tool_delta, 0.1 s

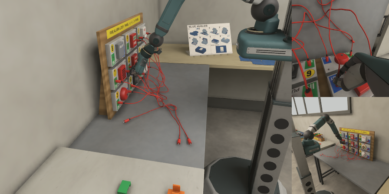R -102 437 1201, -67 46 59, -15 70 -70, 0, tips 18 39 123, 17 55 124, 7 45 63. Base. Camera 1442, -2 45 89, 100 4 0

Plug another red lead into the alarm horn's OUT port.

R497498503501499501501t499512496i501488495m500500500 B500500500
